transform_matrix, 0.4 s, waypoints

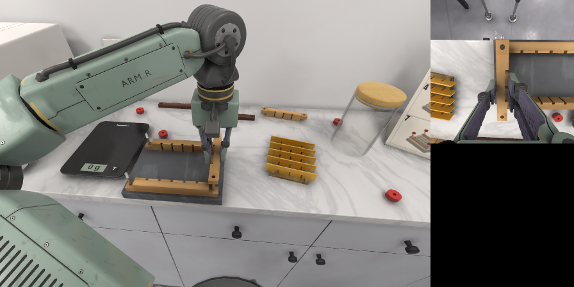R 558 59 84, 0 -1 -100, -7 100 -1, 19. Base. Head 9 43. Camera 238 12 412, 73 11 -68, 15 -99 0
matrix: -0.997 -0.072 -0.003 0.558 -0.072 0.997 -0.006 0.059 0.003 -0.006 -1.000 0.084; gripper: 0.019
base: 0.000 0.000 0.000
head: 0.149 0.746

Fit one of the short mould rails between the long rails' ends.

matrix: -0.997 -0.072 -0.003 0.558 -0.072 0.997 -0.006 0.059 0.003 -0.006 -1.000 0.069; gripper: 0.000
